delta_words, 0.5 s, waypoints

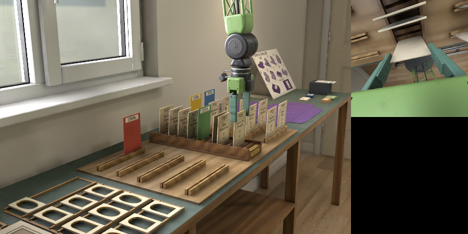R 219 340 1371, 0 100 0, 56 0 83, 89. Camera 489, 0 24 97, 100 2 0

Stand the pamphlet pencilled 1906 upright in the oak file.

R left 1 down 16 close 2
